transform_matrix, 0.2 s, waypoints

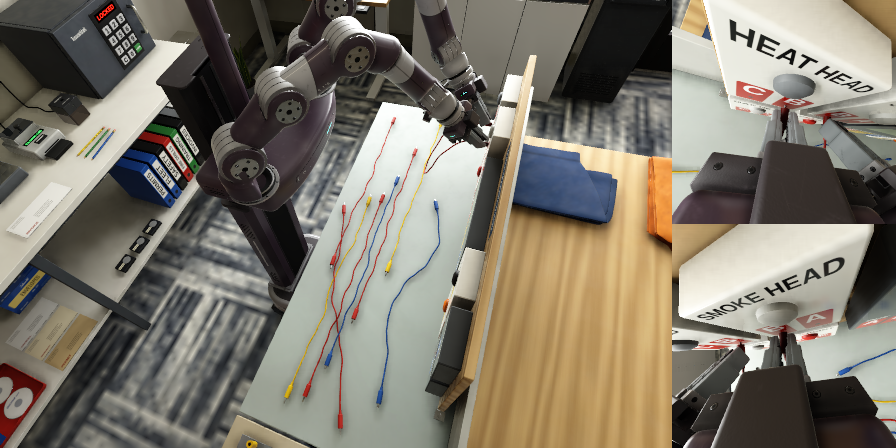R 543 185 237, 64 21 -74, 0 -96 -28, 11. L 540 271 236, 63 -23 -74, 1 -95 30, 11. Base. Camera 536 -630 1031, -29 47 -84, 92 36 -12
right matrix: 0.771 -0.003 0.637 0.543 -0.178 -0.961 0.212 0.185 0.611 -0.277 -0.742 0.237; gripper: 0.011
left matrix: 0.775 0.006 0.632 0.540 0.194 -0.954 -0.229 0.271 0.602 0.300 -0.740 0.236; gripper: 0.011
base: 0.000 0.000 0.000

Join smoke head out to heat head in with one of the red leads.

right matrix: 0.765 -0.005 0.644 0.557 -0.182 -0.961 0.209 0.185 0.617 -0.277 -0.736 0.236; gripper: 0.000
left matrix: 0.765 0.004 0.644 0.556 0.196 -0.954 -0.227 0.271 0.613 0.300 -0.731 0.237; gripper: 0.000
